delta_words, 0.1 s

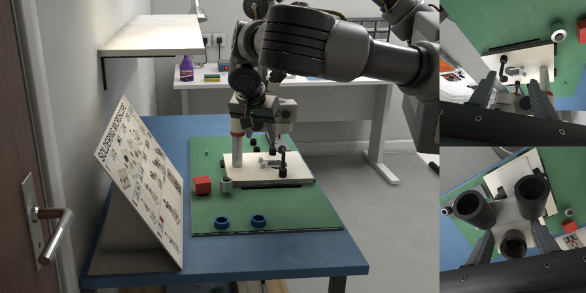R 123 301 1261, 9 100 -1, -15 0 -99, 56. L 100 386 1050, 22 86 45, -90 0 44, 52. Camera 1360, 0 37 93, 100 1 0

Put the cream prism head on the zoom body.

R right 33 near 29 ccw 9 tipright 3 close 11 L right 2 up 1 near 2 tipaway 0
